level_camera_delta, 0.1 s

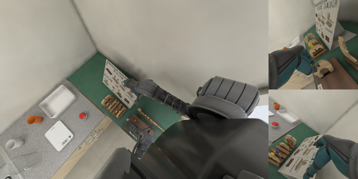R -24 640 206, 0 100 0, -77 0 64, 96, tips 15 -12 123, 21 106 124, 4 106 125, -13 107 122. L -19 835 -31, -5 100 -4, 78 1 -62, 0, tips 15 -38 125, 16 -57 125, 7 -44 64, -10 -42 57. Base. Camera 976, 0 95 31, 100 0 0

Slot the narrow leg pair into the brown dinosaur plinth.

R500500500 L499509499503500498501t501493498i501507498m500500500r500501501 B500500500
